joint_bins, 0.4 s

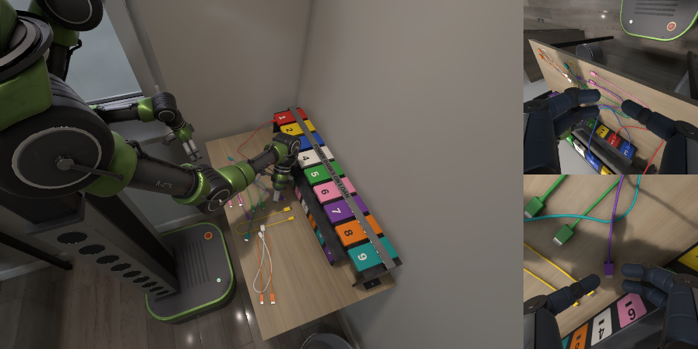R joints -27 22 58 -17 -112 -27, 505 -36 39, 6 3 -100, 60 80 6, 25, tips 0 -21 130, 12 21 131, -12 21 131. L joints -3 -46 135 -9 -78 -77, 230 158 141, 24 -53 -82, 0 84 -54, 25, tips 0 22 130, 12 -20 130, -12 -21 131. Torso joints 751. Base. Camera 256 -504 910, 20 54 -82, 94 -33 1

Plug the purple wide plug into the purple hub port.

129 151 72 138 147 147 50 128 128 128 128 128 128 128 128 128 128 128 128 128 128 128 51 128 128 128 128 128 128 128 128 128 128 128 128 128
